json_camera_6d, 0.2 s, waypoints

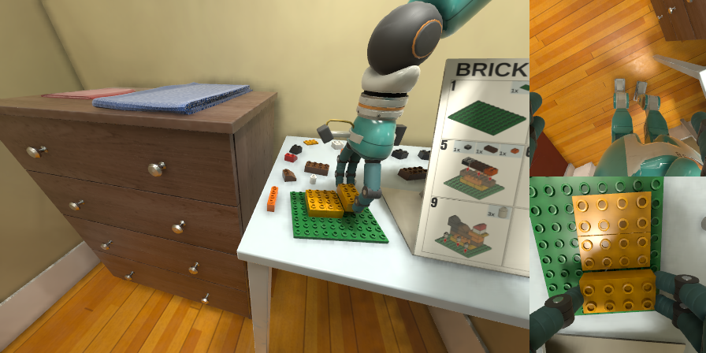R 170 31 345, 1 84 55, 8 -55 83, 57, tips 0 -37 145, 12 37 147, -12 37 146. L -264 -104 -85, 0 85 53, 70 -38 61, 126, tips 0 75 145, 12 -74 147, -12 -74 147. Base. Head -46 32. Camera 257, 0 -85 -53
{"right": {"position": [0.170, 0.031, 0.345], "rotation": [-0.997, -0.034, 0.069, 0.076, -0.545, 0.835], "gripper": 0.057, "thumb": [0.000, -0.037, 0.145], "index": [0.012, 0.037, 0.147], "middle": [-0.012, 0.037, 0.146]}, "left": {"position": [-0.264, -0.104, -0.085], "rotation": [-0.717, -0.371, 0.590, 0.697, -0.379, 0.609], "gripper": 0.126, "thumb": [0.000, 0.075, 0.145], "index": [0.012, -0.074, 0.147], "middle": [-0.012, -0.074, 0.147]}, "base": [0.000, 0.000, 0.000], "head": [-0.799, 0.561]}

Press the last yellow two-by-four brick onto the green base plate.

{"right": {"position": [0.168, 0.039, 0.350], "rotation": [-0.997, -0.035, 0.069, 0.077, -0.545, 0.835], "gripper": 0.042, "thumb": [0.000, -0.005, 0.135], "index": [0.012, 0.010, 0.140], "middle": [-0.012, 0.010, 0.139]}, "left": {"position": [-0.264, -0.104, -0.085], "rotation": [-0.717, -0.371, 0.590, 0.697, -0.379, 0.609], "gripper": 0.126, "thumb": [0.000, 0.075, 0.145], "index": [0.012, -0.074, 0.147], "middle": [-0.012, -0.074, 0.147]}, "base": [0.000, 0.000, 0.000], "head": [-0.797, 0.561]}
